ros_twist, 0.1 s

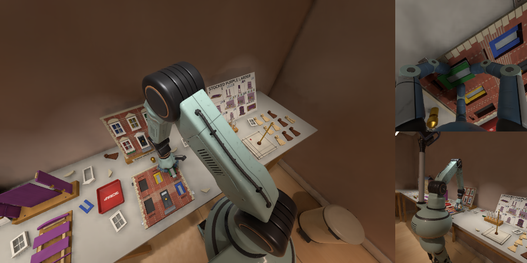R 363 156 22, -21 -1 -98, -49 86 10, 40, tips 0 -30 132, 24 12 133, -24 14 132. Base. Camera 35 173 745, 55 -31 -78, -49 -87 0

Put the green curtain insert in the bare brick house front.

twist: {linear: {x: 0.000, y: 0.000, z: 0.000}, angular: {x: 0.00, y: 0.00, z: 0.00}}
gripper: {position: 0.043}
thumb: {thumb_x: 0.000, thumb_y: -0.021, thumb_z: 0.020}
index: {index_x: 0.021, index_y: 0.010, index_z: -0.010}
middle: {middle_x: -0.030, middle_y: 0.011, middle_z: 0.000}
cmd_vel: {linear: {x: 0.000, y: 0.000}, angular: {z: 0.00}}
